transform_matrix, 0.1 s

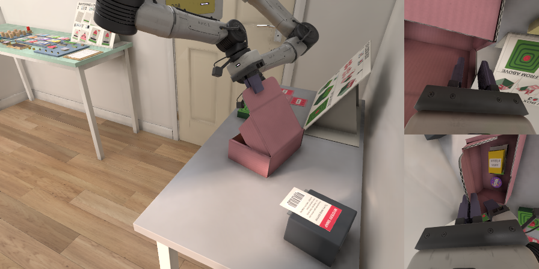R 506 -17 1021, 61 17 -78, -75 -21 -63, 2. L 494 97 918, 77 23 -59, -31 95 -3, 30. Base. Camera 1073 -552 1352, -72 44 -54, 52 85 0
right matrix: 0.276 -0.746 0.606 0.506 -0.961 -0.215 0.174 -0.017 0.001 -0.631 -0.776 1.021; gripper: 0.002
left matrix: -0.553 -0.312 0.773 0.494 -0.207 0.950 0.235 0.097 -0.807 -0.030 -0.589 0.918; gripper: 0.030
base: 0.000 0.000 0.000

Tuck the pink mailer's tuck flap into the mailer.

right matrix: 0.276 -0.746 0.606 0.507 -0.961 -0.215 0.174 -0.017 0.001 -0.630 -0.776 1.021; gripper: 0.000
left matrix: -0.553 -0.312 0.773 0.489 -0.207 0.950 0.235 0.096 -0.807 -0.030 -0.589 0.922
